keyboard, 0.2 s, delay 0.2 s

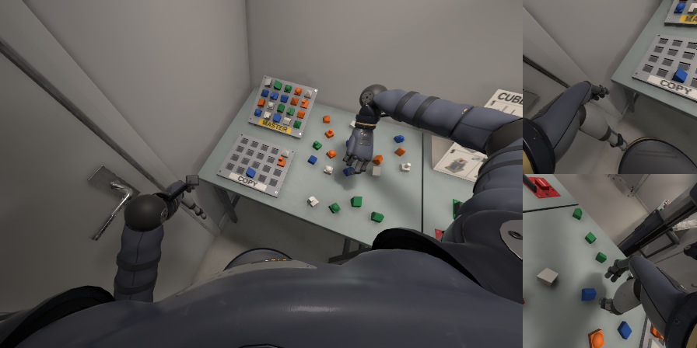R 327 569 352, 0 100 0, -14 0 -99, 40, tips 15 19 124, 24 74 125, 6 74 125, -10 40 66, -21 39 59. L -204 560 209, 33 94 1, 52 -17 -84, 96, tips 15 12 123, 21 -106 124, 4 -106 125, -13 -107 122, -28 -104 102. Base. Camera 652, 0 88 48, 100 0 0

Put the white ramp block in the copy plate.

R> d38 f6 w1 q1 x1
